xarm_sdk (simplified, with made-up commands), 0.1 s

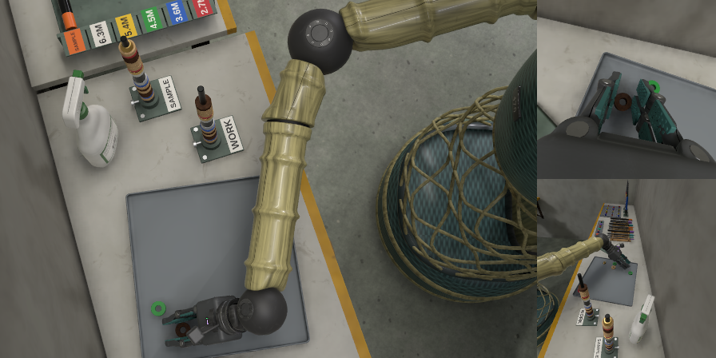R 786 439 37, 68 19 -71, 26 -97 -1, 29. Camera 642 452 1371, -1 -24 -97, -100 -8 2
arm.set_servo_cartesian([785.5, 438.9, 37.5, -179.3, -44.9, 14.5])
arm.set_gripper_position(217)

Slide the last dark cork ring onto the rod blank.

arm.set_servo_cartesian([785.4, 436.0, 55.4, -179.3, -44.9, 14.5])
arm.set_gripper_position(2)
